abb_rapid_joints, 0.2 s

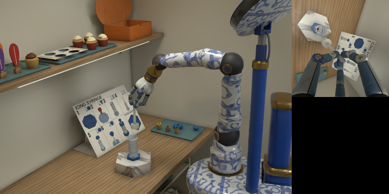R joints 54 -14 40 111 20 48 9, 498 -37 325, 55 -2 -84, 72 -51 48, 8, tips 0 -12 146, 9 5 146, -13 7 146. Torso joints 525. Camera -40 1457 940, 29 -89 -35, -96 -29 -4
MoveAbsJ [54.4,-13.7,40.0,111.2,19.7,47.8,9.0], vmax, fine, tool0;
g_MoveTo 8.3;
Set_thumb [0.0,-11.7,145.8];
Set_index [8.8,5.2,145.8];
Set_middle [-12.9,6.7,146.1];
Set_torso [525.1];

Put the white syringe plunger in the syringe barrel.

MoveAbsJ [52.8,-13.7,40.3,112.3,21.0,46.7,8.1], vmax, fine, tool0;
g_MoveTo 0.0;
Set_thumb [-1.0,-6.7,142.8];
Set_index [1.9,4.1,142.8];
Set_middle [-2.9,1.7,140.1];
